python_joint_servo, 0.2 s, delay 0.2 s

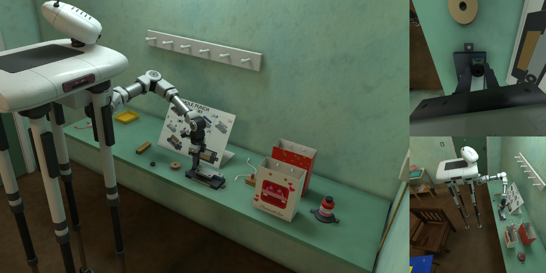R joints -4 96 109 112 91 71 151, 534 -339 826, 0 0 -100, 98 20 0, 28. Torso joints 664. Base. Camera -727 -1129 1834, 75 44 -50, 53 -85 4
arm.servo_j([-0.077, 1.675, 1.899, 1.961, 1.597, 1.231, 2.639])
arm.gripper.move(0.028)
torso.move(0.664)
base.move(0.000, 0.000, 0.000)

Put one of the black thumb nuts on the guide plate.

arm.servo_j([-0.078, 1.676, 1.901, 1.958, 1.596, 1.227, 2.884])
arm.gripper.move(0.043)
